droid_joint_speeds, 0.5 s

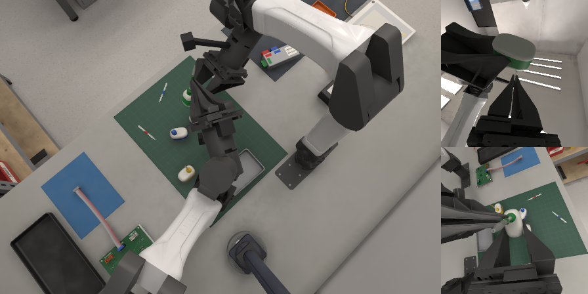R joints -1 4 104 75 44 94, 347 -155 989, -2 71 -70, 99 -8 -11, 29. L joints 73 26 113 -75 135 -39, 342 -151 1043, 86 -41 31, 31 89 33, 4. Camera 125 -22 1556, 16 -15 -97, -68 -73 0

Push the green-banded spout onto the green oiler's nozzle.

[0.00, 0.00, 0.00, -0.01, 0.01, 0.01, 0.65, 0.00, 0.01, 0.00, -0.01, 0.01, 0.01, 0.74]
